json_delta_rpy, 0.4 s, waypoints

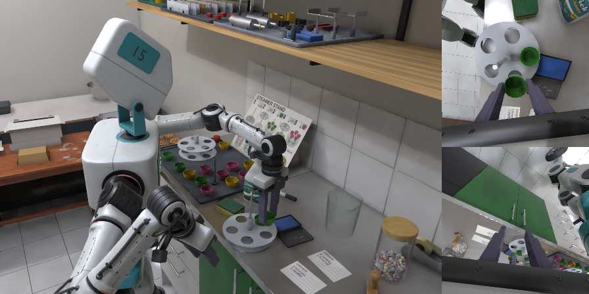R 263 -369 212, 34 37 -87, -73 68 0, 44. L 497 -84 115, 0 0 -100, 77 64 0, 50. Base. Camera 196 -1117 878, 12 89 -43, 99 -12 2

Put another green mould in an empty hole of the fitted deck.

{"right": {"position": {"x": -0.1, "y": 0.0, "z": 0.0}}, "left": {"position": {"x": 0.0, "y": -0.1, "z": -36.3}, "grip": 0.34}}
